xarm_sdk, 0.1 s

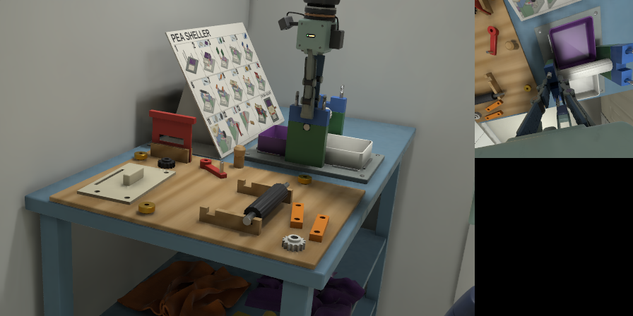R 441 -170 998, 0 1 -100, -1 -100 -1, 20. Base. Camera 116 995 1262, 36 -88 -31, -91 -40 6
arm.set_servo_cartesian([440.6, -170.2, 997.6, -179.7, 0.0, -0.7])
arm.set_gripper_position(123)
base.move(0.0, 0.0, 0.0)

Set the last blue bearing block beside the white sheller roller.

arm.set_gripper_position(248)
base.move(-0.1, -0.1, 0.0)
